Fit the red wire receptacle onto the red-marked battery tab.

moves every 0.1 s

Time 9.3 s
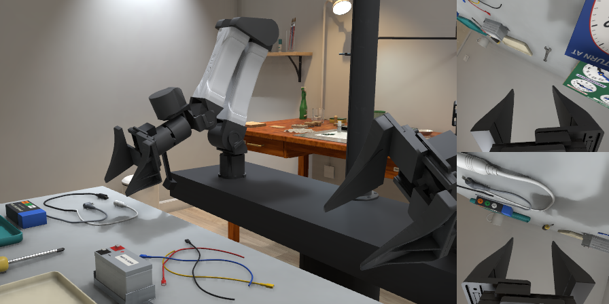C510 R440557493430537439570519432075 L530539369408534482536558427075

L500500500500500500494
L496499503500498498500
L490499509500495496492
L482499516500491492500
L476500523500488489494
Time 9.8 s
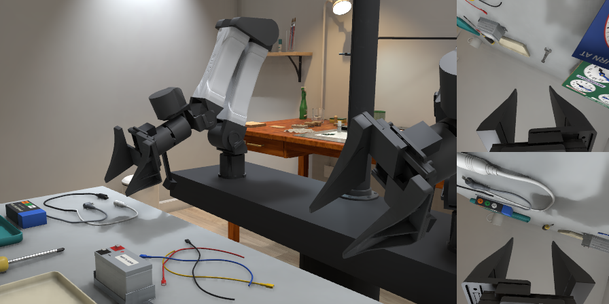C510 R440557493430537439570519432075 L525538373412541474546555431057

L473500528500486487500
L473497528500485487494
L473495527500485488500
L472494528499485488494
L470498529499485487500
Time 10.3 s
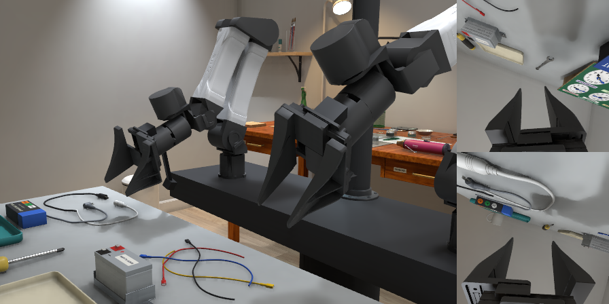C510 R440557493430537439570519432075 L511537387433558454573542446045

L469504529500486487494
L469514530500487487500
L469523530499487488494
L469530530499488489500
L468532530499488489493
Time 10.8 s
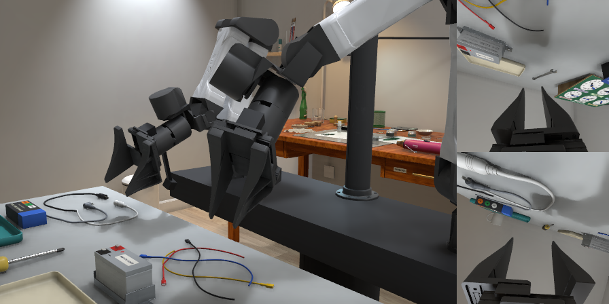C510 R440557493430537439570519432075 L495546402457568441590526465026

L469533530500488489500
L470533530500488489494
L473534529499489488500
L474533528499489488500
L479530523499489489500
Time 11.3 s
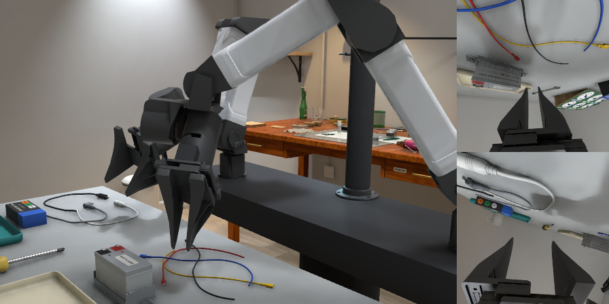C510 R440557493430537439570519432075 L480561416482574435598510484020

L484525517499490491500
L490520512499493492500
L494515508500495494500
L497510506
hold
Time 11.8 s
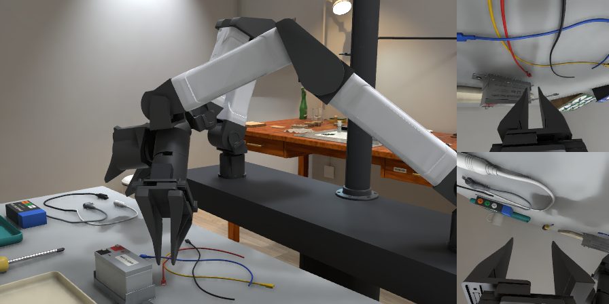C510 R440557493430537439570519432075 L476568420495574433600501494020

L500503502
hold
hold
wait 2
L499507504500499501500
L497512506500499502500
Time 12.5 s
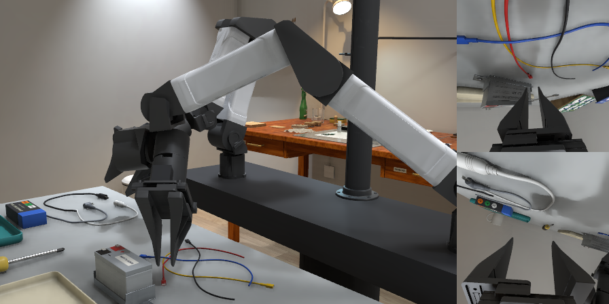C510 R440557493430537439570519432075 L475569421495574433600502495020

L497515506500499503500
L498516504500500503500
L499516503
L500515501
L500511501
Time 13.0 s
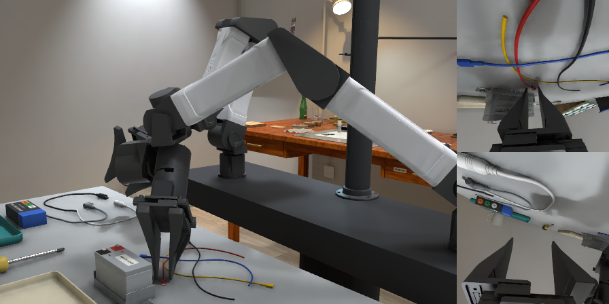C510 R440557493430537439570519432075 L474575422492574433600506495020

L501508501
L501508500
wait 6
L501509501500500500480
hold
L498509500
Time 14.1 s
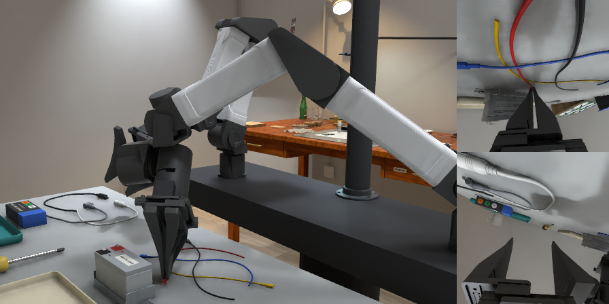C510 R440557493430537439570519432075 L474575422493574433600505494003

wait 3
L497500501499503500500
L496490500497508500500
L494477499495513500500
L493464499494517501500
L491459499494519501500
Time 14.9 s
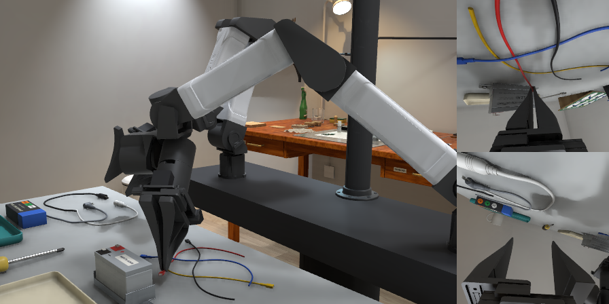C510 R440557493430537439570519432075 L474569421484570430598501479003

L491462498494520501500
L491473496496521501500
L491483493498521500500
L491489493499521500500
L489491491500520500500
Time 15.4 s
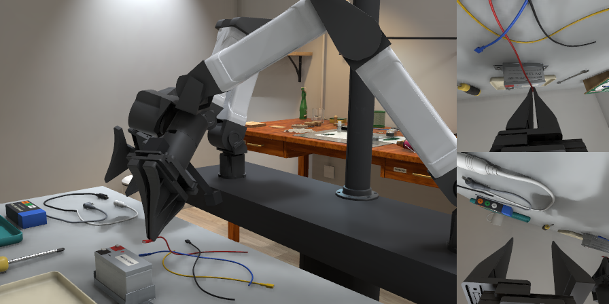C510 R440557493430537439570519432075 L469558419460566436584499446003

L490491490501521500500
L489490490501520501500
L490490490500520501500
L489491491500521501500
L489492490501521500500
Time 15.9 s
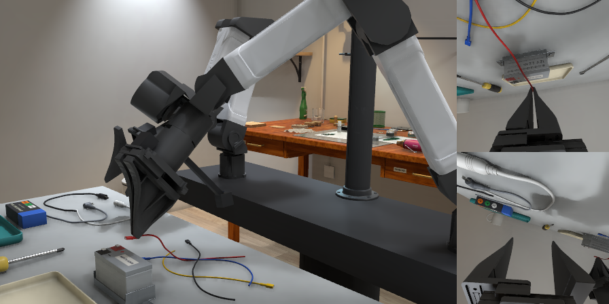C510 R440557493430537439570519432075 L464554414441566454560499420003

L489492490501521500500
L491492491500521500500
L495494493500521500500
L498496496500520500500
L501498498500520500500
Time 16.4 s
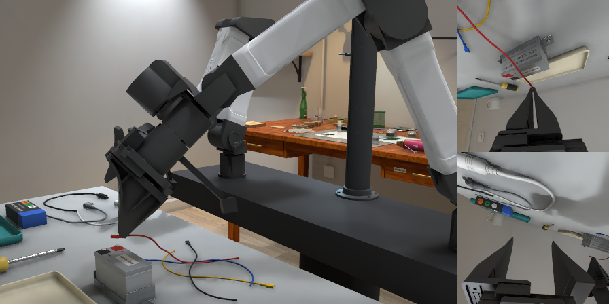C510 R440557493430537439570519432075 L461553411430568478529499404003

L502499499500520499500
L503499498499521499500
L503499498499521499500
L504499499499520499500
L504499499500520499500
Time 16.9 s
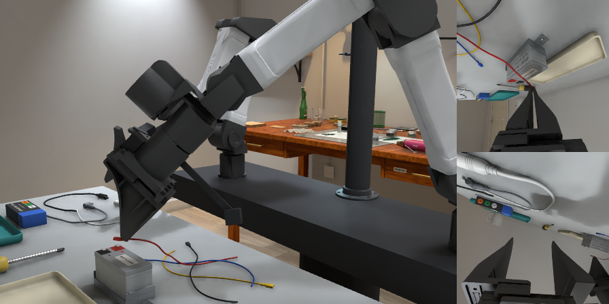C510 R440557493430537439570519432075 L462554410429570503493498400003

L503498499500520499500
L502498498499521499500
L502501499499521499500
L503504499500520498500
L504505499500520498500
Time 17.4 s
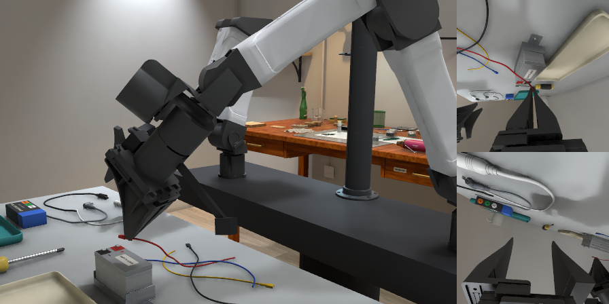C510 R440557493430537439570519432075 L464554410435571527459497409003

L503505499499520498500
L503504499499520498500
L503503499500518498500
L503503499500516499500
L502503499500513499500
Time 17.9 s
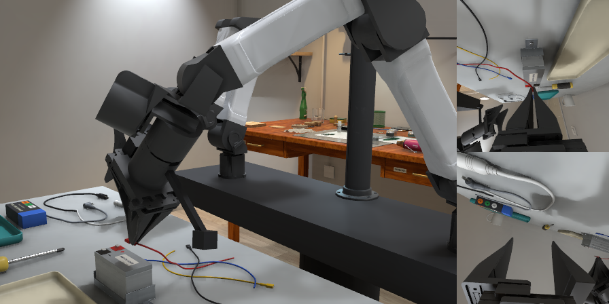C510 R440557493430537439570519432075 L466556410449573545432498426003

L501502499500510499500
L501501499500507499500
L501501499500505499500
hold
hold
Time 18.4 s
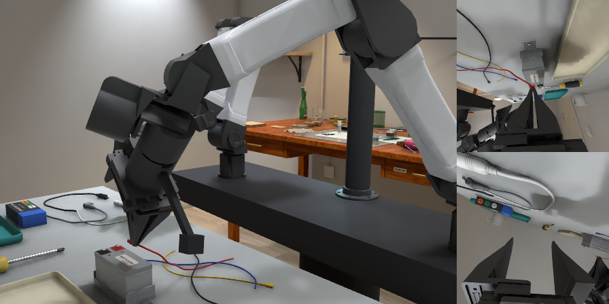C510 R440557493430537439570519432075 L466556410455574550424498435003

hold
hold
hold
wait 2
L498504503500500499500
L496507507500500498500
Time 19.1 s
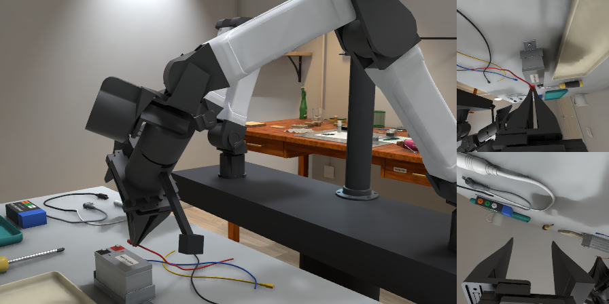C510 R440557493430537439570519432075 L466556411456574550424499435003

L495508507500499498500
L494508510500499498500
L493507512500499498500
L492506512500500498500
L492505509
